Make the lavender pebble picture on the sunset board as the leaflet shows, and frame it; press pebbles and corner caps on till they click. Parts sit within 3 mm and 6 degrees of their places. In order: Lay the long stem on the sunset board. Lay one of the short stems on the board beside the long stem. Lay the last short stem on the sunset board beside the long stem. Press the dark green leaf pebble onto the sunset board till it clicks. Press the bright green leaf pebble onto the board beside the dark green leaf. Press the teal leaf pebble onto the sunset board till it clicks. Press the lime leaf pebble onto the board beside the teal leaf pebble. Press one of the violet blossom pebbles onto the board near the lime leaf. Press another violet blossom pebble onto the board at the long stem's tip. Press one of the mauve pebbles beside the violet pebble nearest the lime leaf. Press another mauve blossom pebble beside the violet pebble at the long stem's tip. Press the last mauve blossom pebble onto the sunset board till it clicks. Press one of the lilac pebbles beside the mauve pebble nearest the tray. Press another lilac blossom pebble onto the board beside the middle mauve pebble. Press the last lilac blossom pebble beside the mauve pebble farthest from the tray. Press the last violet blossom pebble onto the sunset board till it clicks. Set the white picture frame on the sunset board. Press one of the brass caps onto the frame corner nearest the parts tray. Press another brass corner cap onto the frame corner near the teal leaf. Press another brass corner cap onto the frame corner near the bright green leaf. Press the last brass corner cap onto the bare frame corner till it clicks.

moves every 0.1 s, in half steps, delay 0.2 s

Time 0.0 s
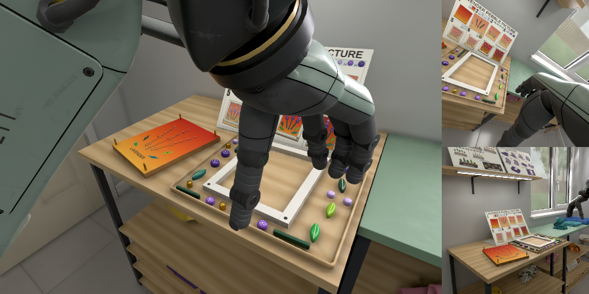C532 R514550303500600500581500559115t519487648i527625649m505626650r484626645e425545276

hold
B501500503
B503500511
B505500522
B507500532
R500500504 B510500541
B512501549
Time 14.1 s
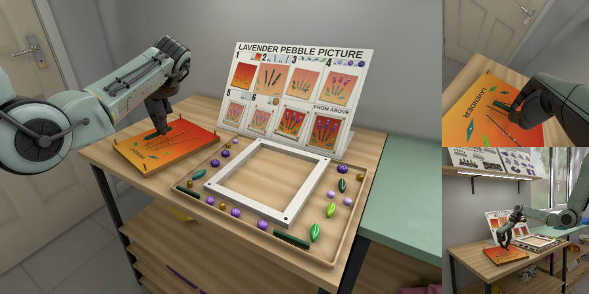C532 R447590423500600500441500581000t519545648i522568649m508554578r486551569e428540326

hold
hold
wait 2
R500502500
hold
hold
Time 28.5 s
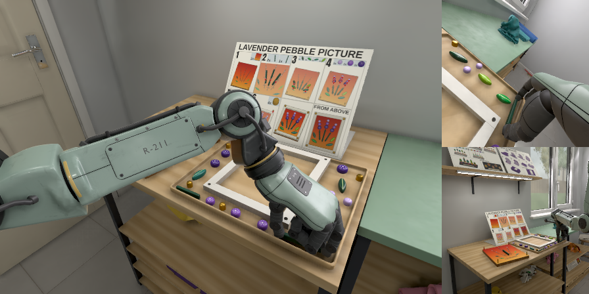C532 R529601325500600500586500450043t520515649i519600650m508553578r486550570e423546301

R500482500
R498472502
R495464506500498500500
R486462517500494500500
R473460529500488500500
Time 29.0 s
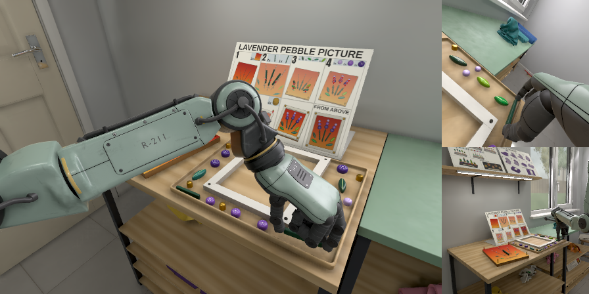C532 R529596325500600500586500450043t520515649i519600650m508553578r486551569e423546301

R457468546500478500500
R443480562500472502500
R434488573500468502500
R429490581500464500500
R425494582500464500500
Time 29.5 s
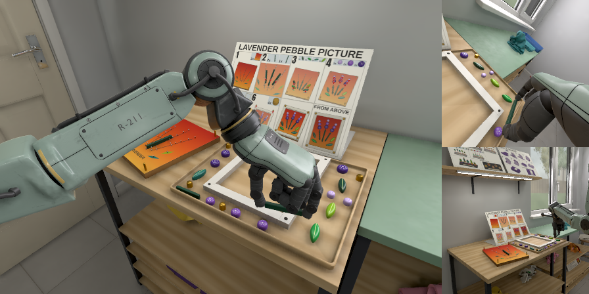C532 R518587338500600499594499467043t520515649i519600650m508553578r486551569e415546298

R424494584502464502500
R424496584502462502500
R424496584502462502500
R424498584502462502500
R426498584502464502500
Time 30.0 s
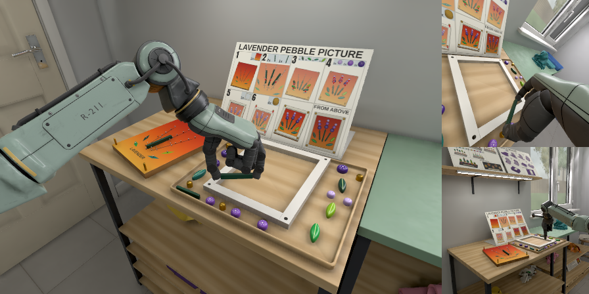C532 R497585361501600499600499501043t520515649i519600650m508553578r486551569e410546294

R424500584502464502500
R424502584502462502500
R426502584502462502500
R426504584502464502500
R424506584502464502500
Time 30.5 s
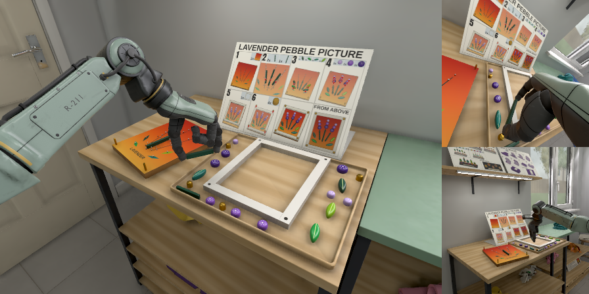C532 R476585384501600499593499536043t520515649i519600650m508553578r486551569e411546295

R424506584502462502500
R424508584502462502500
R427508583502464502500
R429510579502466502500
R436510571502468502500
